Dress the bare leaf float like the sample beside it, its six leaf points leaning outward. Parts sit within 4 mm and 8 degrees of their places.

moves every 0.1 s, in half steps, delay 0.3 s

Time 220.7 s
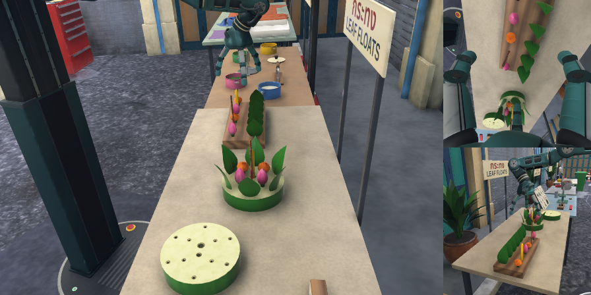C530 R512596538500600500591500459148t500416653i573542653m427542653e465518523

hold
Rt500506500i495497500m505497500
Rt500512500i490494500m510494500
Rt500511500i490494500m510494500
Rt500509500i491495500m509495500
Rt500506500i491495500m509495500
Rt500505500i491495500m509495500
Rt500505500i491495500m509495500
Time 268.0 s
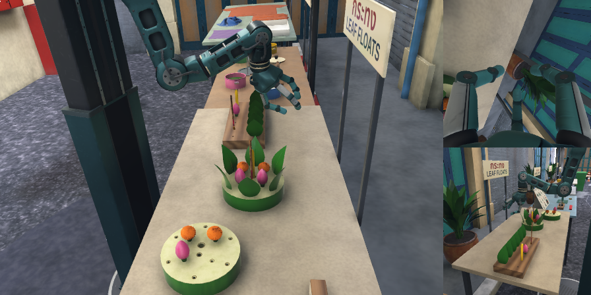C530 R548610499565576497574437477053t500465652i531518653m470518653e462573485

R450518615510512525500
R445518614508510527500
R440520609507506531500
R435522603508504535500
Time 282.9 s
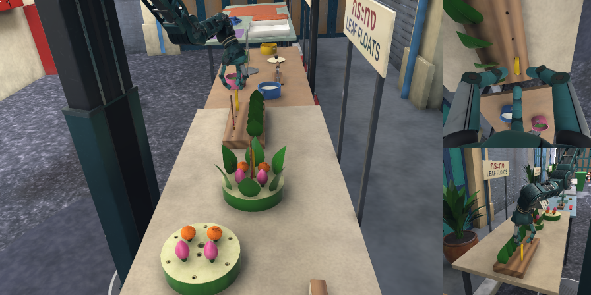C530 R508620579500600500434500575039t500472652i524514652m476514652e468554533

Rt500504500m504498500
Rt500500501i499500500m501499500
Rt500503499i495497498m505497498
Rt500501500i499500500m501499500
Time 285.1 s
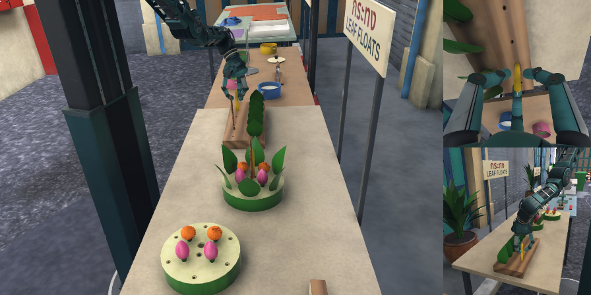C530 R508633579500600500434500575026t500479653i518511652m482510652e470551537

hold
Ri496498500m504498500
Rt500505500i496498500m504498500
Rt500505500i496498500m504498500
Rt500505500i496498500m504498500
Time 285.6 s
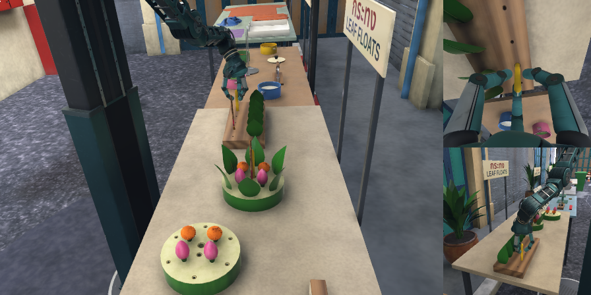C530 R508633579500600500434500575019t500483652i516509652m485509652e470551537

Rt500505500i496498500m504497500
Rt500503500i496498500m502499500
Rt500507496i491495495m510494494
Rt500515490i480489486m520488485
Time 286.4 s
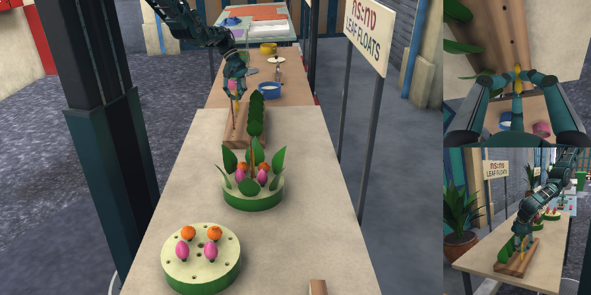C530 R508633579500600500434500575006t500490651i511506652m490506652e470551537

R500460500t500519488
R500452498
R504448487500498502500
R515446465503496504500
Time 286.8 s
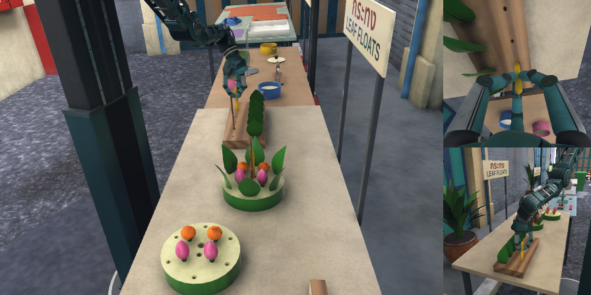C530 R508629579500600500434500575005t500491651i511506652m490506652e470552535

R521448438507494503500
R520454408508492501500
R516458386510494498500
R511462377510496496500
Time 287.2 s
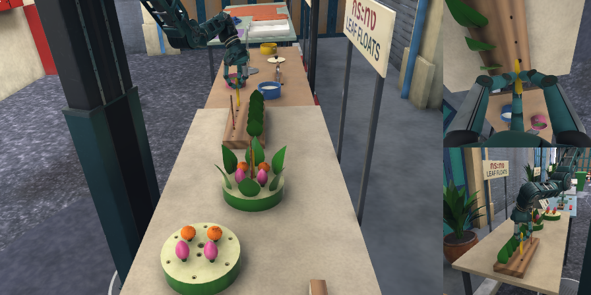C530 R510618575499600502433498574005t500491651i511506652m490506652e469557530

R504466374510498496500
R500470372508502497500
R498474373506506497500
R496478371504510497500
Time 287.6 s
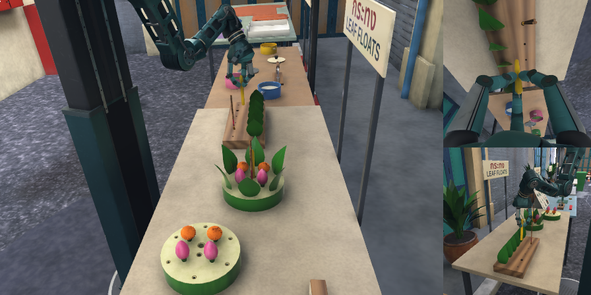C530 R514608548500599511429492570005t500491651i511506652m490506652e462570505

R494482371502512500500
R492484372500514500500
R490486372498518502500
R486490373499520504500
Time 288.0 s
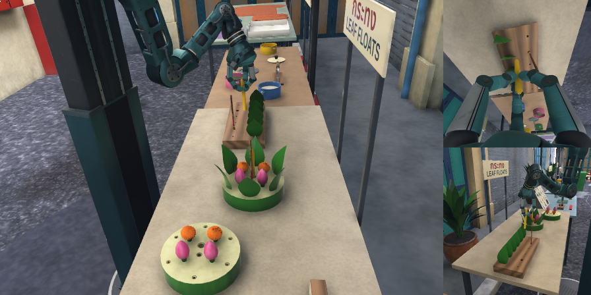C530 R513603521502599515434490574005t500491651i511506652m490506652e453574490

R482494373497522505500
R478496374495522505500
R476496372495524505500
R472498373495524505500
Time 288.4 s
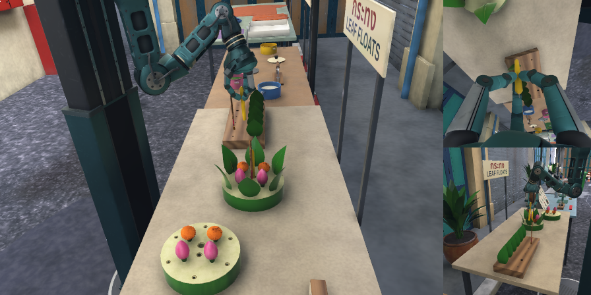C530 R510601494502599515445489583005t500491651i511506652m490506652e445575483

R470500373493524505500
R466502376491524506500
R464504376491524506500
R462504376490524504500t500519489i473486479m527485479
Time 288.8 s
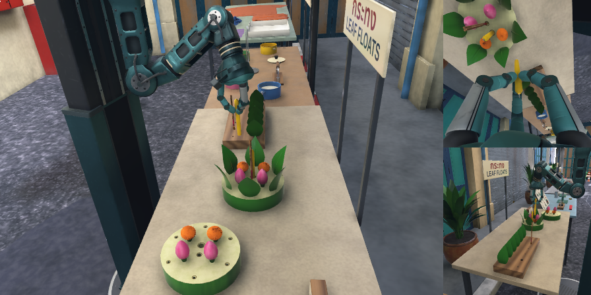C530 R505600470500599512458489590005t500491651i511506652m490506652e441575483

R462506374488524504500
R460508375488524504500
R460512377488524504500
R460514377490524502500
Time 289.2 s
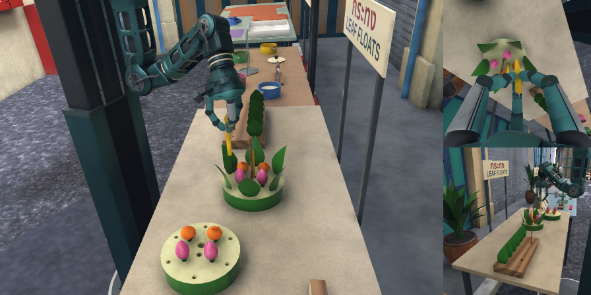C530 R497601444499600507475493597005t500491651i510506652m490506652e442575484

R460518377490524502500i473486479m527485479
R460524377492524501500i473486479m527485479
R461530381496522499500i473486479m527485479
R462538391498520498500i473486479m528485479
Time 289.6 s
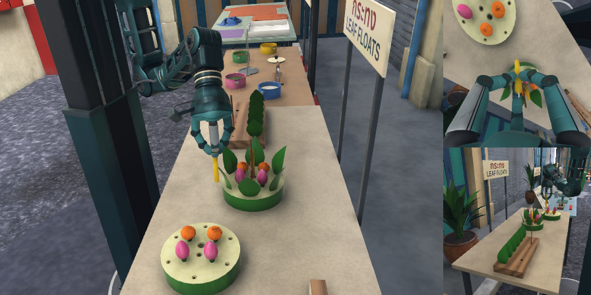C530 R489603418498600501492499600005t500491651i510506651m490506652e448575480

R468544412500518498500i473486479m528485479
R481542442499512496500i473486479m528485479
R491534471500508498500i473486479m528485479
R496518490i473486479m528485479
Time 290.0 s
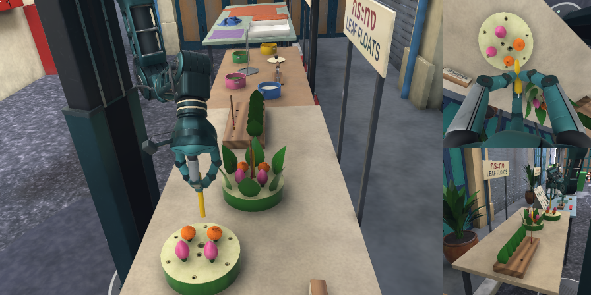C530 R480610395498600500508500600005t500491651i510506651m490506652e453573469

Ri473486479m528485479
Ri473486479m528485479
R502500500i473486479m528485479
Ri473486479m528485479
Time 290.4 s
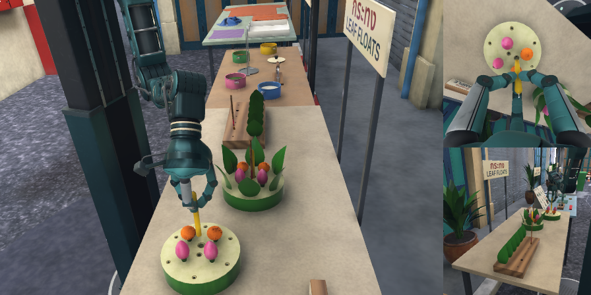C530 R478616389500600501513499599005t500491651i510506651m490506652e453572464

Ri472486479m528485479
R502508498502500498500i472486479m528485479
R501518496503500495500i472486479m528485479
R499526496i472486479m528485479
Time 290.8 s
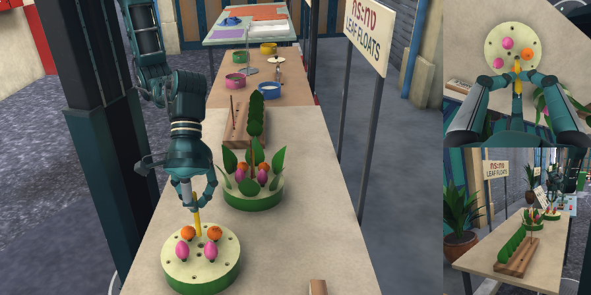C530 R479616389500600500513500599005t500491651i510506651m490506652e453573465

R500528498i472486479m528486479
R500528500i472486479m528486479
R500522502i472486479m528486479
R500518502i472486479m528486479
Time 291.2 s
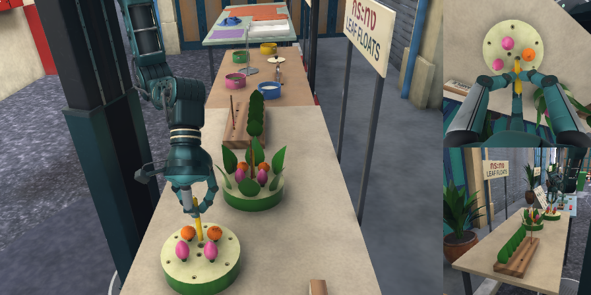C530 R479620388502600502512498599005t500491651i510506651m490506652e453572464

R500518500i472486479m528486479
R500514500i472486479m528486479
Rt500518489i472486479m528486479
Ri472486479m528486479
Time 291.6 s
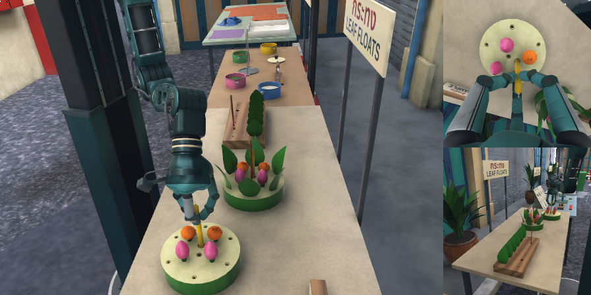C530 R479624389502600502512498599005t500491651i510506651m490506652e453573465

Ri472486479m528486479
Ri472486479m528486479
R500514502i472486479m528486479
R500524502i472486479m528486479
R500530502i472487479m528486479
R500530502i472487479m528486479
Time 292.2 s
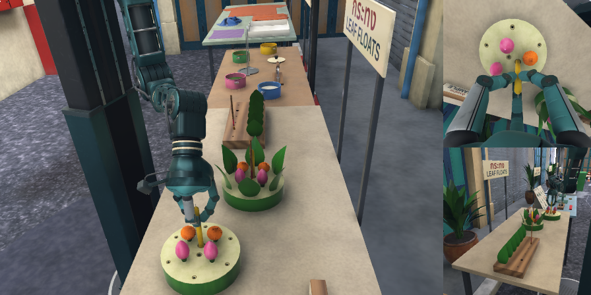C530 R479625388502600502512498599005t500491651i510506651m490506652e453573465

R500528500i472487479m528486479
R500526502i472487479m528486479
R500520502i472487479m528486479
Ri472487479m528486479
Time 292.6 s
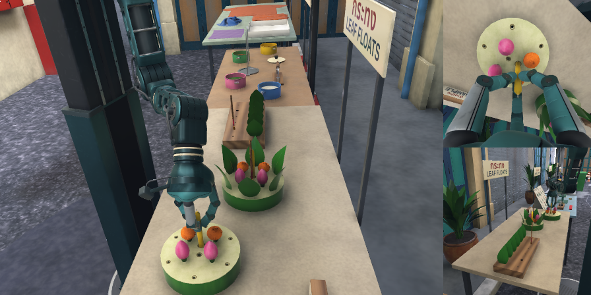C530 R479630388502600502512498599005t500491651i510506651m490506652e453573465

Ri472487479m528486479
Ri473487479m528486479
Ri472487479m528486479
R498518502i472487480m528486479
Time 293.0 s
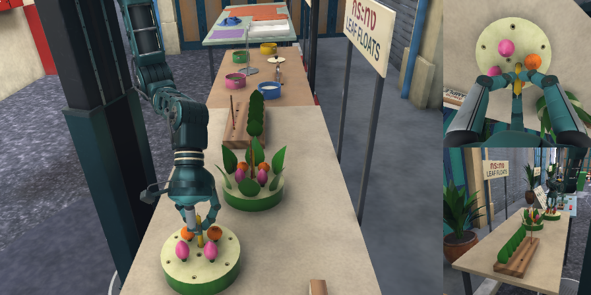C530 R479631388502600501512499599005t500491651i510506651m490506651e453573465

R498522502i472487480m528486479
R499526504t500520487i474485481
R499528504
R499528504
hold
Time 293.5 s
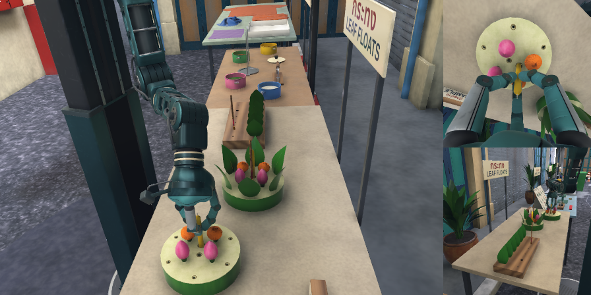C530 R479631388502600501512499599005t500491651i510506651m490506651e453573465

R499528504
hold
Rt500516490i478487485m523487484
Rt500507497i490494495m510494495
Rt500499500i500500501m500500501
Rt500499500i501500500m499500500
Rt500498500i501500500m499500500
Rt500498500i501501499m499500499
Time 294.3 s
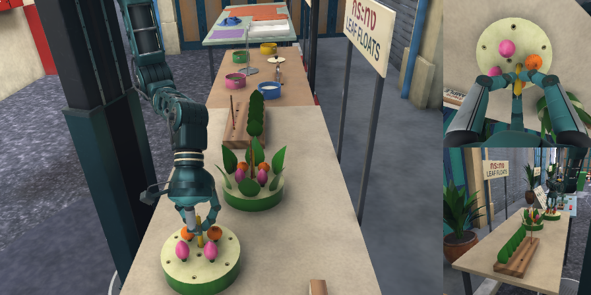C530 R479632388502600501512499599006t500491650i511506651m490506651e453573465

Rt500495500i503502499m497502499
Rt500492501i506504501m494504500
Rt500492501m494504500
Ri503502501m496502501
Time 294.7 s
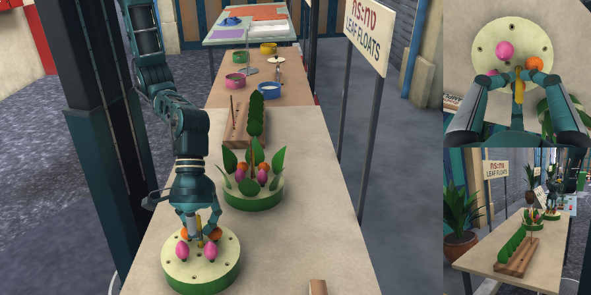C530 R479635388501600502513498599011t500488651i513508651m488507652e453573465

Rt500497501i501500501
R500484500
R500464500
R500448500
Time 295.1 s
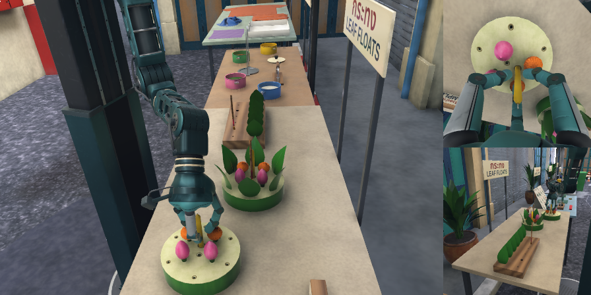C530 R479635389502600502513498599024t500480652i518511652m482510652e453573465

R500440500
R503434506500496502500
R509430517500492502500
R517436544499484504500
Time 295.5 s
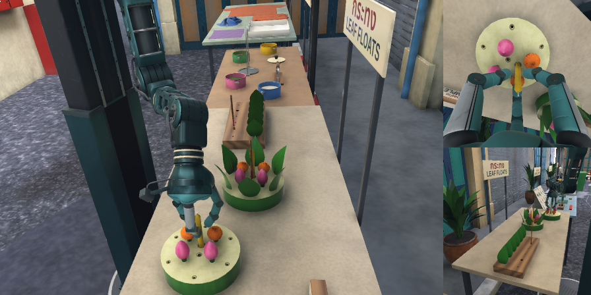C530 R479628388502600502513498599026t500479652i518511653m482511652e453573465

R524444573497478507500
R526458601497474507500
R529470617499472506500
R528482627501472506500
